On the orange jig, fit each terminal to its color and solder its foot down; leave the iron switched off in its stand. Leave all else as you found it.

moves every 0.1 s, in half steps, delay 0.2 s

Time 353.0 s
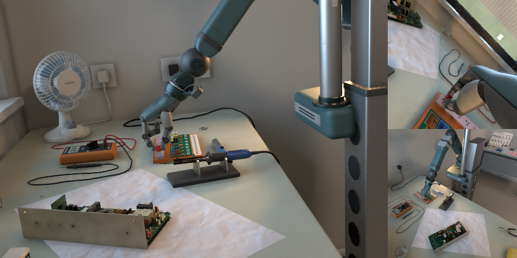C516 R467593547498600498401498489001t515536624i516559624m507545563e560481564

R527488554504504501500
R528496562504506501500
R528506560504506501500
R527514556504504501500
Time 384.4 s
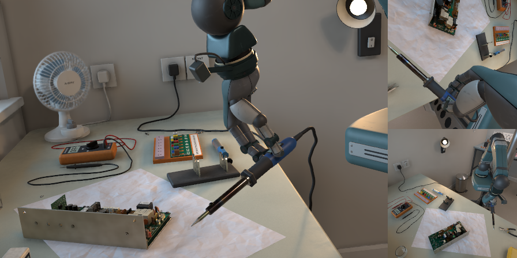C516 R524563431554575463472558576016t516530624i524562625m508561625e577477473

R510498640501532496500
R510498638500534498500
R510496638500538498500
R510496638501540496500
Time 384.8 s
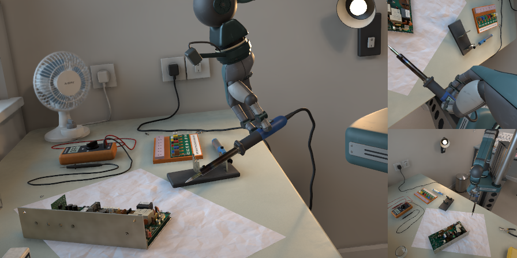C516 R525562464546574451491559580016t516530624i524562625m508561625e584469489

R510498638501540496500
R508498636500540498500
R508496636500540498500
R506496636500540498500
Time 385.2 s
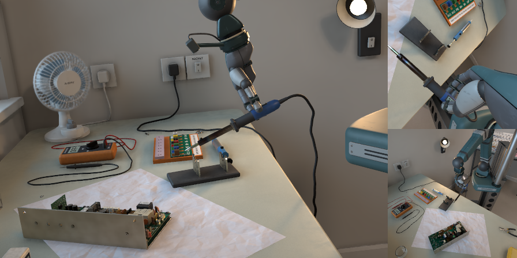C516 R527562496530573439516560579016t516530624i524562625m508561625e590466500

R505498636500540498500
R504498638500538498500
R504498638498536498500
R502498637498534498500
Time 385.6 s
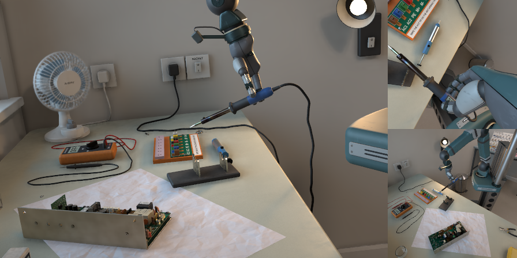C516 R529561528511572431540560569016t516530624i524562625m508561625e590467511

R502498639500532500500
R502500639500530500500
R500512627498524500500
R495528612498518500500
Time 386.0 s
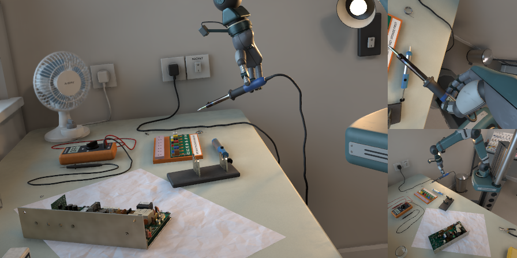C516 R530560559494570429556561556016t516530624i524562625m508561625e586471525

R492552580500512500500
R488574547
R485568520502502500500i498489496m498483491
R489550509
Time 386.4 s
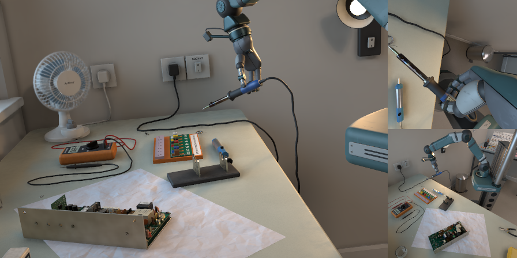C516 R530566579486569429563561548016t516530624i524562625m508561625e581481540

R494524501
R498508500
hold
hold
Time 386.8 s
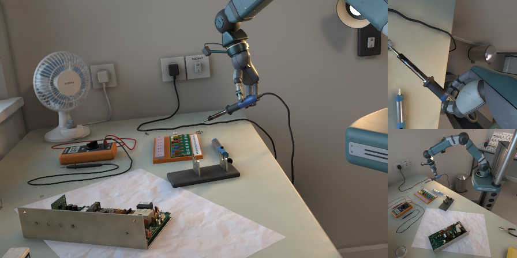C516 R528577582485570430563561548016t516530625i523562625m508561625e577486544

hold
hold
hold
hold
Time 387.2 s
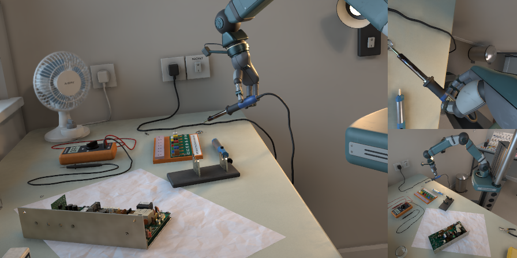C516 R528578582485570430563561548016t516530625i523562625m508561625e577486544

hold
hold
hold
hold
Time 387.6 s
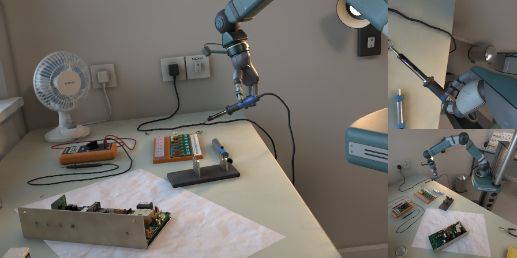C516 R528578582485570430563561548016t516530625i523562625m508561625e577486544

hold
hold
R498512500
R496524497
R496526497
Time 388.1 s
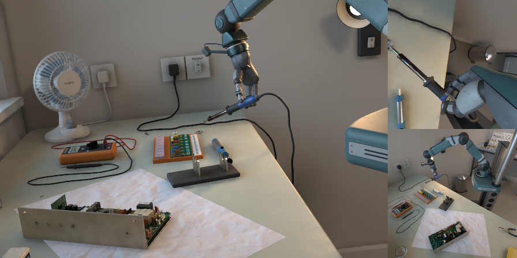C516 R528578582485570430563561548016t516530625i523562625m508561625e577486544

R498520498
R500514500
R500510500
R500506500
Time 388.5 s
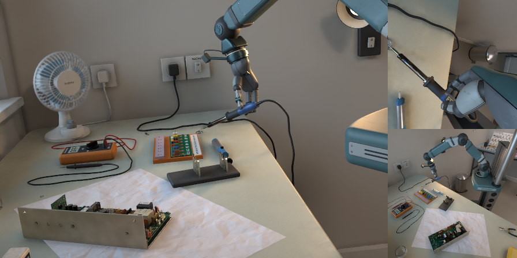C516 R527583582485570430563561548016t517530625i523562625m508561625e575488545

R500504500
hold
hold
Rt502527490i499490497m497483491
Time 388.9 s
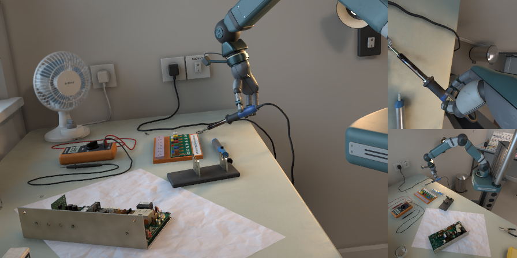C516 R527585582485570430563561548016t516530625i523562625m508561625e575489545

hold
hold
hold
hold
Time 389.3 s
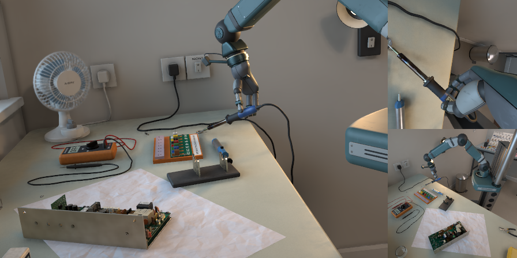C516 R527585582485570430563561548016t516530624i524562625m508561625e575489545

hold
hold
hold
hold
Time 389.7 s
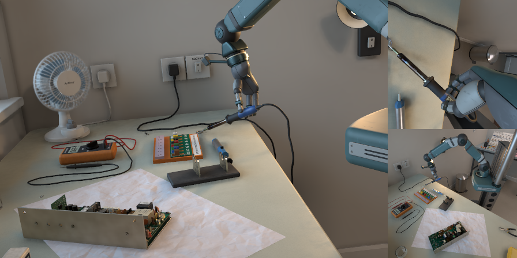C516 R527585582485570430563561548016t516530624i524562625m508561625e575489545

hold
hold
hold
hold
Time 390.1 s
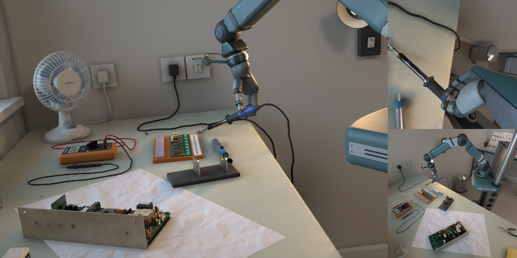C516 R527585582485570430563561548016t516530624i524562625m508561625e575489545

hold
hold
hold
hold
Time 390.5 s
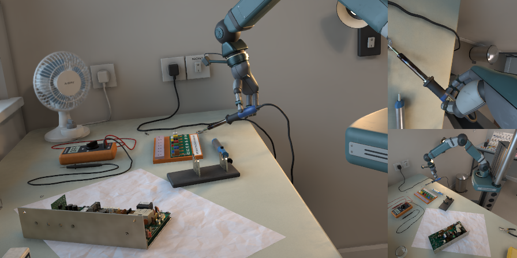C516 R527585582485570430563561548016t516530624i524562625m508561625e575489545

hold
R504482497
R507464491
R507446477498496498500
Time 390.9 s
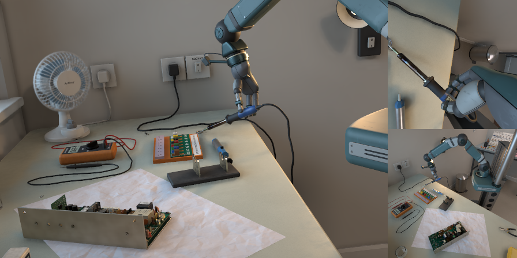C516 R527585582485570430563561548016t516530624i524562625m508561625e575489545

R503438460496490497500
R491450426493480495500
R479470396489472492500
R469482381489466491500
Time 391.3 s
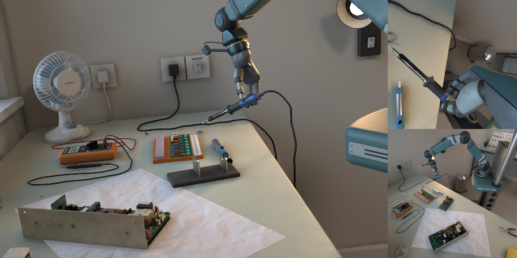C516 R529574577488569429562561549016t517530624i524562625m508561625e578483540

R469484381489464491500
R476490404489470491500
R482502433493478493500
R486518466494486497500
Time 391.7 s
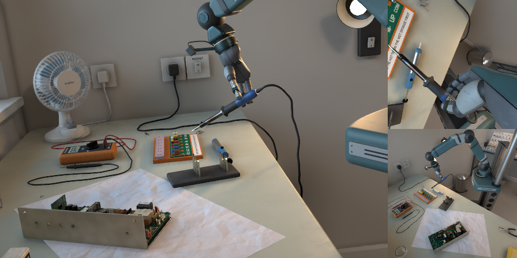C516 R523569552510564424553562558016t517530624i524562625m508561625e574479529

R491526491
R496520503
R499508504500500500500
hold
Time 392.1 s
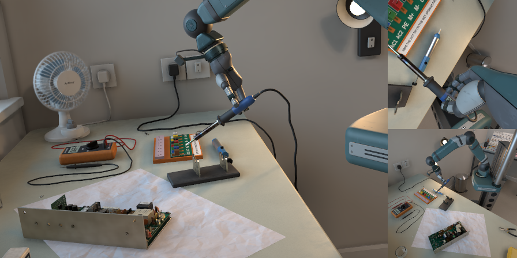C516 R520571542521560423548562562016t517530624i524562625m508561625e570481526

hold
hold
R500498500
hold
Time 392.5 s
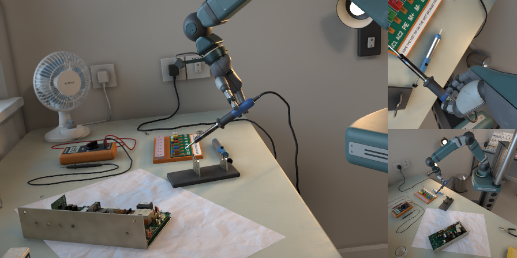C516 R520572542521560423548562562016t517530624i524562625m508561625e569482526

hold
hold
R496508501502500502500
R490516503501500504500
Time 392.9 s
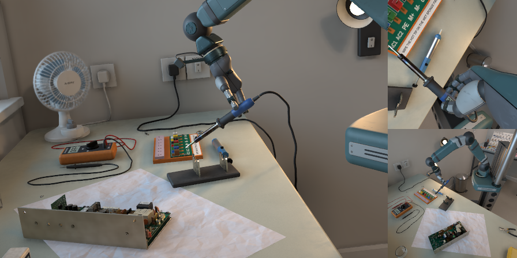C516 R520572542521560423548562562016t517530624i524562625m508561625e569482526

R492516501
R496514499
R498512500
R500508500
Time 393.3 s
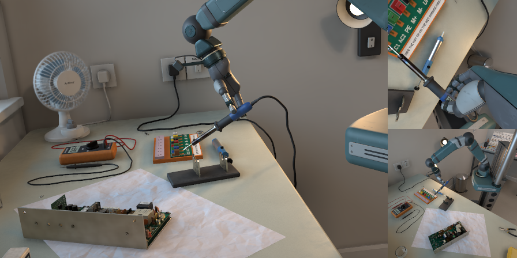C516 R519575542520561424546563563016t517530624i524562625m508561625e568483527

R500506500
R502504500
hold
hold
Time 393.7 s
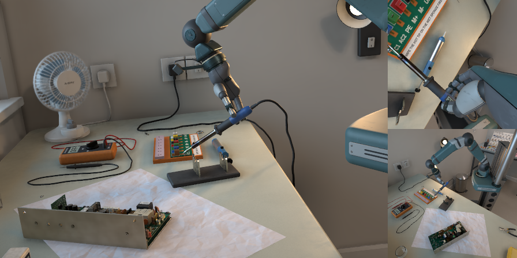C516 R518577542520561424546563563016t517530624i524562625m508561625e567484527

R500500500500500500500
hold
hold
hold
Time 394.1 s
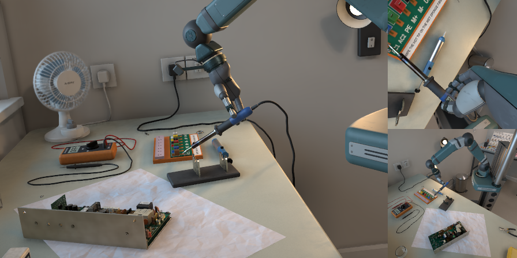C516 R519578543520561424546563563016t516530624i524562625m508561625e567484527

hold
hold
hold
hold
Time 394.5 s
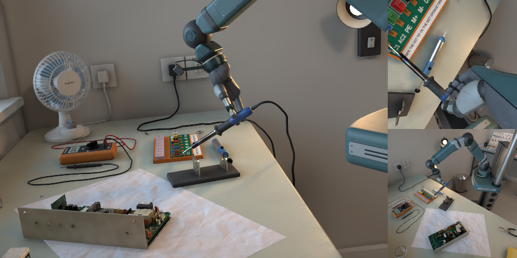C516 R519578543520561424546563563016t516530624i524562625m508561625e567484527

hold
hold
hold
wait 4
Rt501526491i499490497m497483492
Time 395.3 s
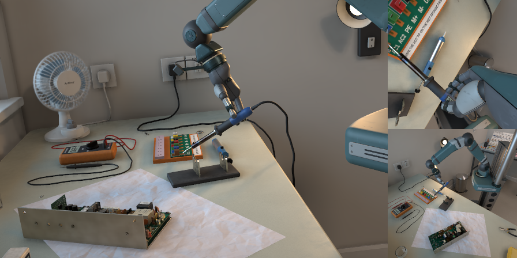C516 R519578543520561424546563563016t516530624i524562625m508561625e567484527

hold
hold
Rt502527490m500486493
hold
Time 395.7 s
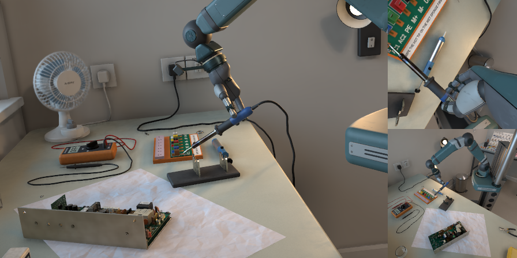C516 R519578543520561424546563563016t515530625i525562625m505561625e567484527

hold
hold
hold
hold
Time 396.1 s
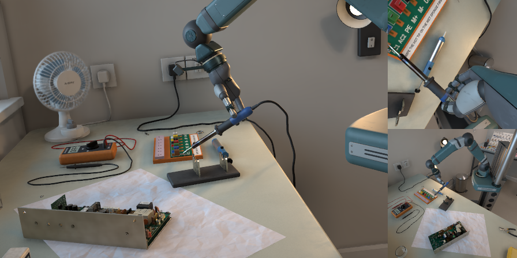C516 R519578543520561424546563563016t515530625i525562625m505561625e567484527

hold
hold
hold
hold
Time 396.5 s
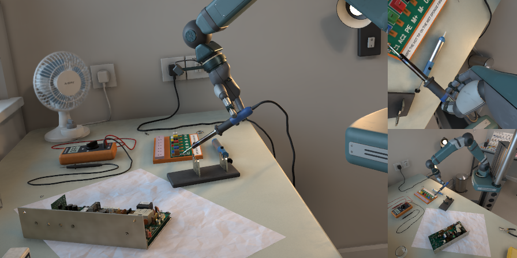C516 R519578543520561424546563563016t515530625i525562625m505561625e567484527

R504482499
R510466499
R519458513502506502500
R522460533504512503500
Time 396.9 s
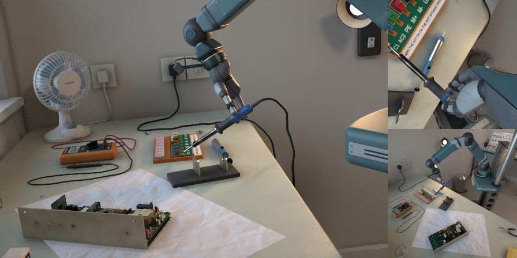C516 R519576542520561424546563563016t515530625i525562625m505561625e568483527

R523476568505522505500
R526498596507530507500
R529512617509534507500
R529514619509534507500
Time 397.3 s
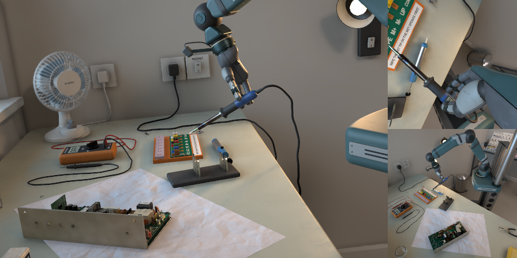C516 R524569553508564424552562558016t515530625i525562625m505561625e574479528

R521518600509528505500
R511522574508520503500
R499528542506512503500
R494530517
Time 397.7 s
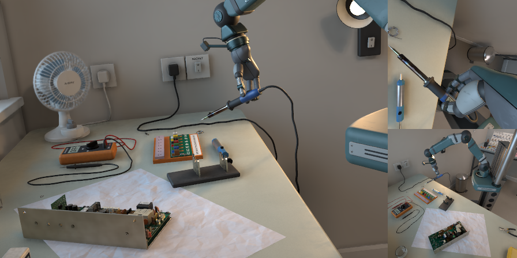C516 R529573577488569428562562549016t515530625i525562625m505561625e578482539

R494520503
hold
hold
hold
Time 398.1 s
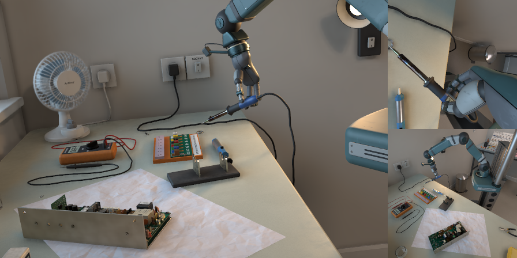C516 R528578582485570430563561548016t515530625i525562625m505561625e577486544

hold
hold
hold
R500500498
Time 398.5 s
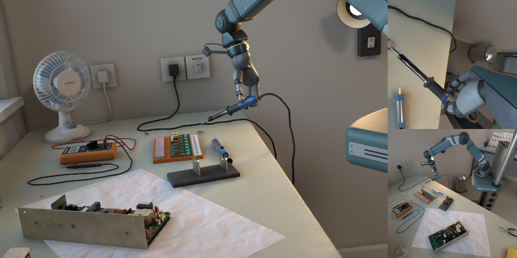C516 R528578581485570430563561548016t515530625i525562625m505561625e577486543

hold
hold
R500498500i498489496
hold
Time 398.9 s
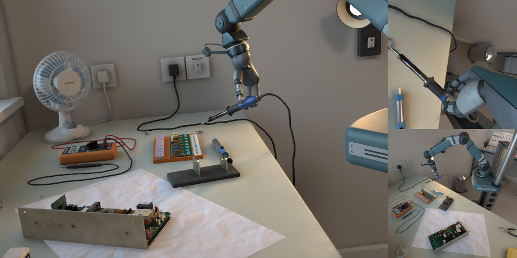C516 R528578581485570430563561548016t515530625i525562625m505561625e577486543

hold
R498512502
R496524503
R496526501
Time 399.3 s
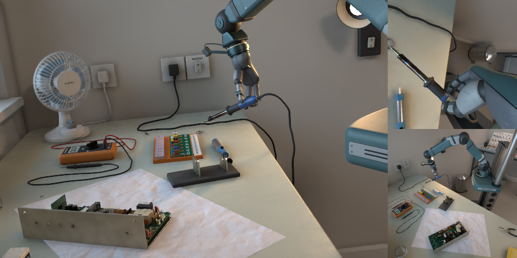C516 R528578581485570430563561548016t515530625i525562625m505561625e577486543

R498520500
R500514500
R500510500
R502508500
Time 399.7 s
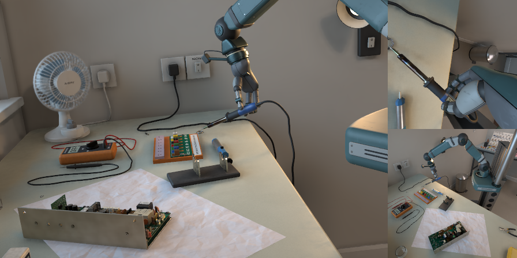C516 R527583582485570430563561548016t515530625i525562625m505561625e575488545

hold
R500502500
hold
hold
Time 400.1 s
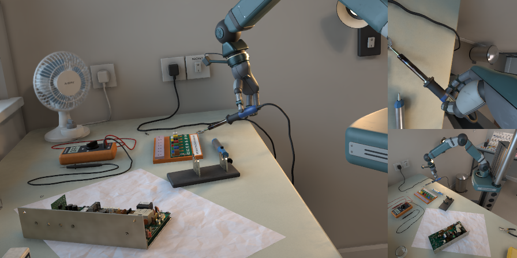C516 R528585582485570430563561548016t515530625i525562625m505561625e575489545

hold
hold
hold
hold
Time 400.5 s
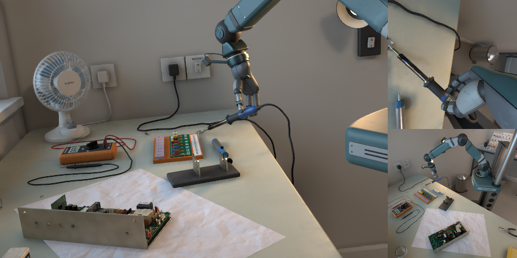C516 R527585582485570430563561548016t515530625i525562625m505561625e575489545

hold
hold
hold
hold
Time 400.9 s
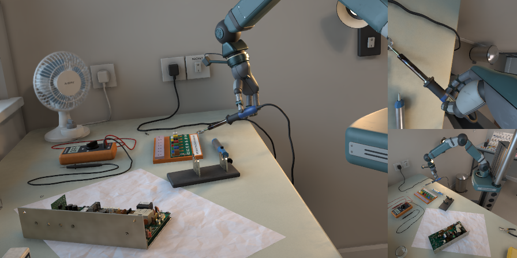C516 R527585582485570430563561548016t515530625i525562625m505561625e575489545

hold
hold
hold
hold
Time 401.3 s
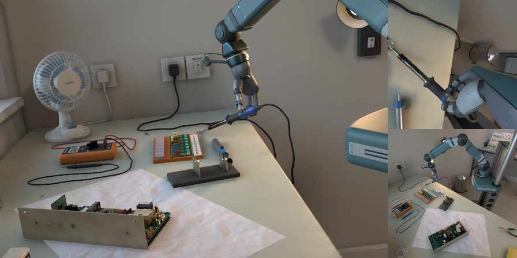C516 R527585582485570430563561548016t515530625i525562625m505561625e575489545

hold
hold
hold
hold
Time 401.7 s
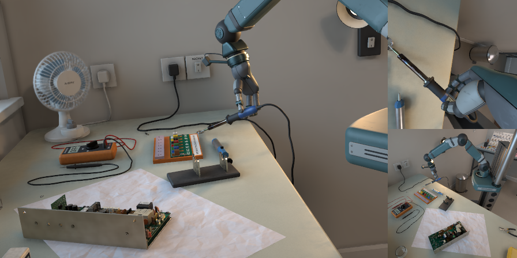C516 R527585582485570430563561548016t515530625i525562625m505561625e575489545

R503484496
R507466493
R509448481500496500500
R504438466496492497500i497488496m500486494
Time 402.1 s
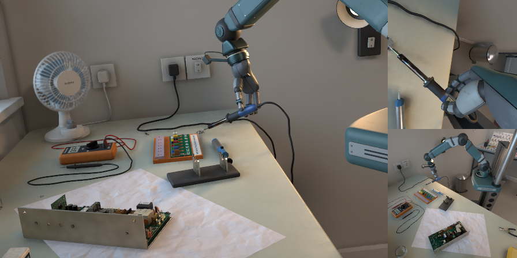C516 R528582581485570430563561548016t515530625i525562625m505561625e576488545

R490448436493484495500
R475468410491474493500
R467480395489468492500
R467484395489466491500
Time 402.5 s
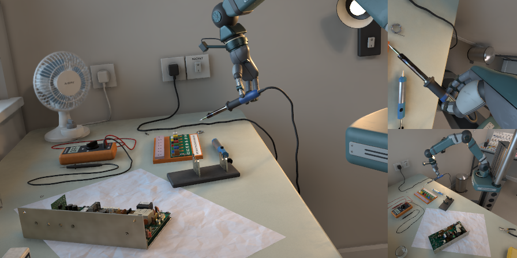C516 R527571570493568427559562552016t515530625i524562625m506561625e578482538

R473494414491472491500
R479504443493480493500
R487518474494488497500
R493526495
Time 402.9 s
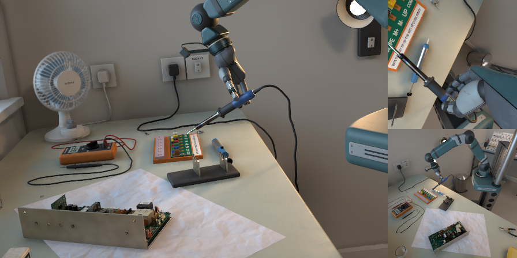C516 R521569549514563423551562560016t515530625i524562625m506561625e573481529

R496518503500500500500
hold
hold
hold
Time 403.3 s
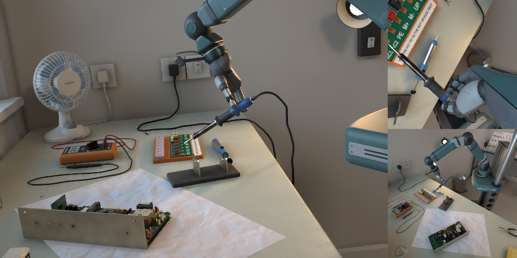C516 R519573547517561423549562561016t515530625i524562625m506561625e569483529

hold
hold
hold
hold
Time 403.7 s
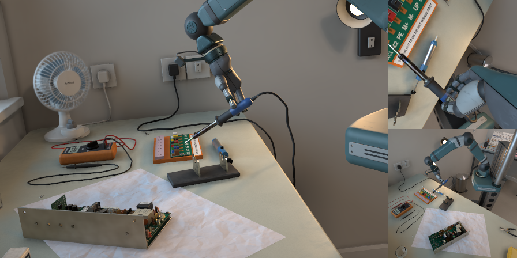C516 R519573547517561423549562561016t515530625i524562625m506561625e569483529

hold
hold
R494508501
R488516500498498498500
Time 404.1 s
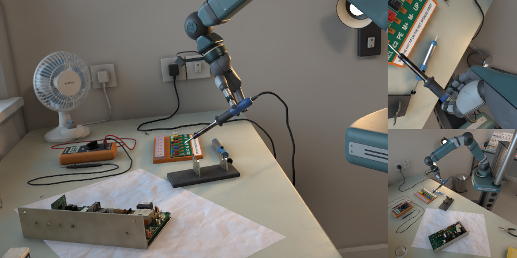C516 R519573547517561423549562561016t515530625i524562625m506561625e569483529

R490516501
R494512501
R498508502
R500510500
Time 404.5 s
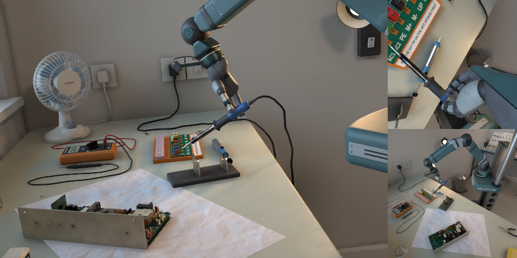C516 R517576547518561423549562561016t515530625i524562625m506561625e567485530

R502508500
R502504500
hold
hold
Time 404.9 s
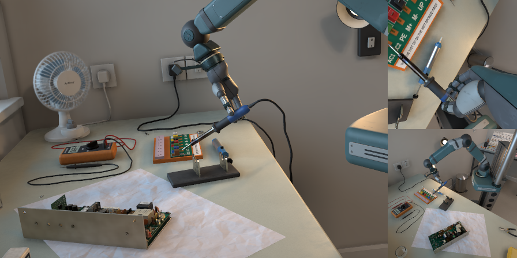C516 R517577547518561423549562561016t515530625i524562625m506561625e566486530

hold
hold
hold
hold
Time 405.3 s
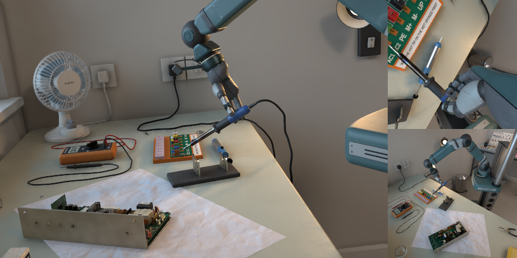C516 R517578547518561423549562561016t515530625i524562625m506561625e566486530

hold
hold
hold
hold
